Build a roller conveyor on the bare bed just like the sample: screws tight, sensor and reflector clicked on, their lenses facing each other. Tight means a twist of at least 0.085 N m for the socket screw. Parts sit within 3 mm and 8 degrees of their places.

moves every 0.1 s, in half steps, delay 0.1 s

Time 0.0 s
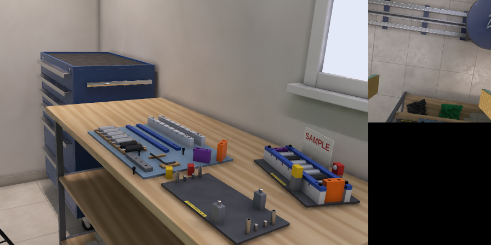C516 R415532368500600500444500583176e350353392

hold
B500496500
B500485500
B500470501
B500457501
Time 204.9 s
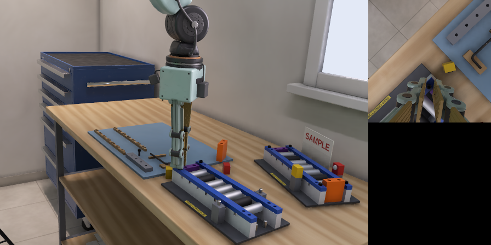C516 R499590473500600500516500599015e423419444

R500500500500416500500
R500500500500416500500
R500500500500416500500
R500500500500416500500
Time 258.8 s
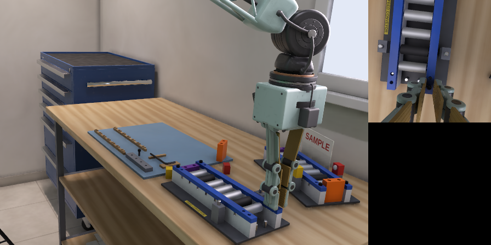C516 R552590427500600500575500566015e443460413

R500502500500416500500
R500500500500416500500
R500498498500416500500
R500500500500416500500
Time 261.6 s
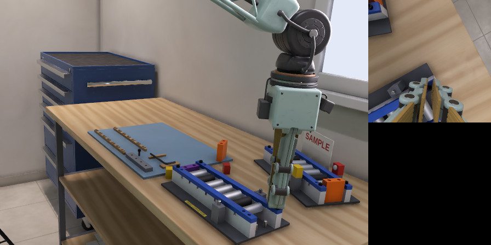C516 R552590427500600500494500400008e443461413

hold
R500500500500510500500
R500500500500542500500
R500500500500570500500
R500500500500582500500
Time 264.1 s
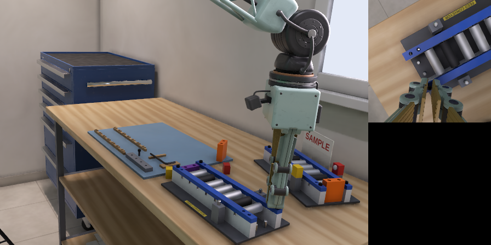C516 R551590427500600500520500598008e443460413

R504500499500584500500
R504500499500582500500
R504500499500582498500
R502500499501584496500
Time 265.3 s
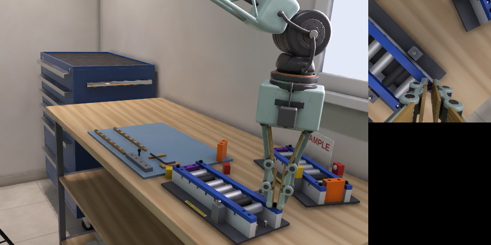C516 R552590427499600500592501460008e443461413

R500500498500584498500
R500500498500584498500
R500500500498570500500
R500500500500546502500
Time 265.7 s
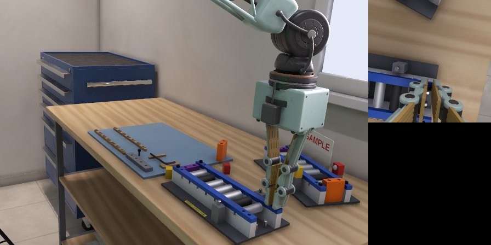C516 R552590427500600501546500411008e443460413

R500500500500522500510
R500500498500508500506
hold
R500502500
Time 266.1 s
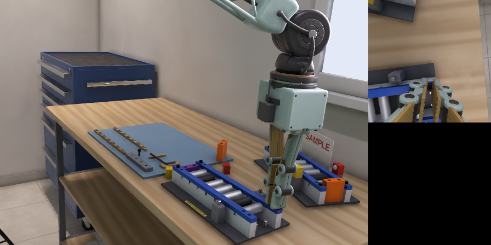C516 R552590427500600500531500405015e443461413

hold
hold
hold
R500500500500466500500
R500500500500430500500
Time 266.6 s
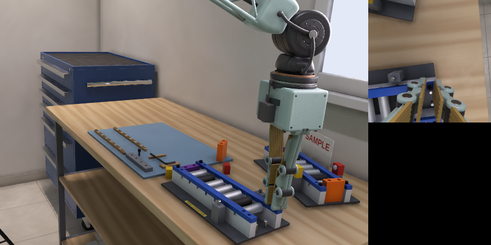C516 R552590427500600500531500405015e443461413

R500500500500416500500
R500500500500416500500
R500500500500416500500
R500500500500414500500
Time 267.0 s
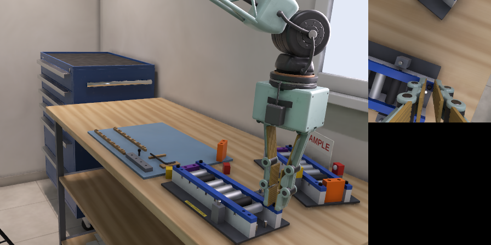C516 R552590427500600500582500442015e443461413

R500500500500416500500
R500500500500416500500
R500500500500416500500
R500500500500416500500
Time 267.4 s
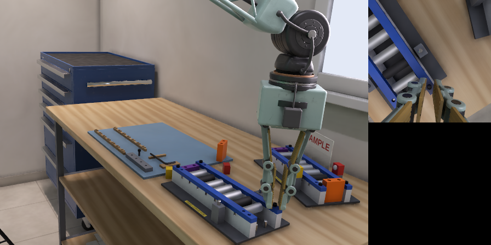C516 R552590427500600500600500493015e443461413

R500500500500416500500
R500500500500416500500
R500500500500416500500
R500500500500416500500
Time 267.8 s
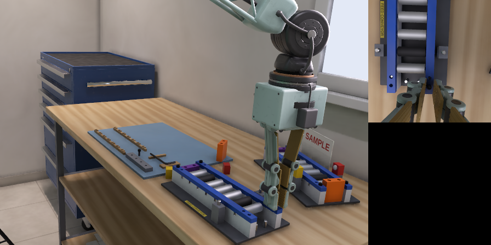C516 R552590427500600500580500560015e443460413

R500500500500416502500
R500500500500416502500
R502500500500416500500
R500500500500416500500
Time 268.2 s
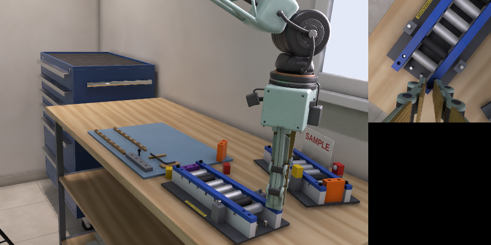C516 R552590427500600500530500595015e443461413

R500498500500416500500
R500500500500416500500
R500500500500418500500
R500500500500418500500
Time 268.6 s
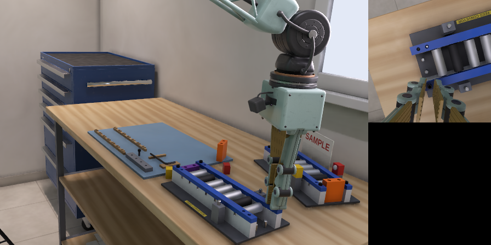C516 R552590427500600500476500597015e443461413

R500502500500416500500
R500500500500416500500
R500498500500416500500
R500500500500416500500
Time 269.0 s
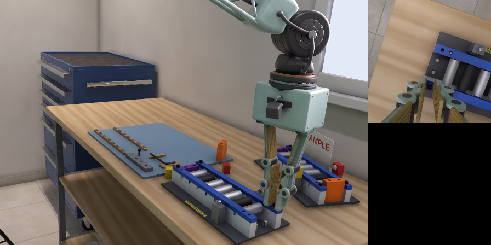C516 R552590427500600500419500559015e443461413

R500500500500416500500
R500500500500416500500
R500500500500416500500
R500500500500416500500
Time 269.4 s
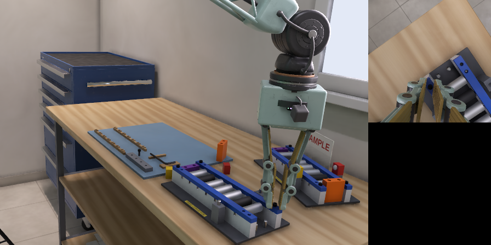C516 R552590427500600500400500501015e443461413

R500500500500416500500
R500500500500416500500
R500500500500416500500
R500500500500416500500
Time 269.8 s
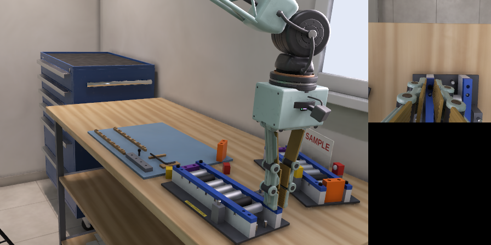C516 R552590427500600500418500442015e443461413

R500500500500416500500
R500500500500416500500
R500500500500416500500
R500500500500426500485
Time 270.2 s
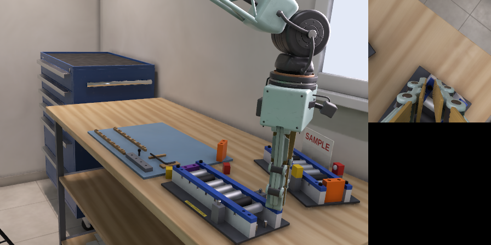C516 R552590427500600500468500405015e443461413

R500500500500458500500
hold
hold
hold
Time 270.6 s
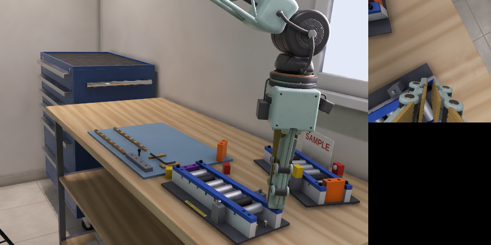C516 R552590427500600500494500400009e443461413

hold
R500500500500510500500
R500500500500540500500
R500500500500570500500
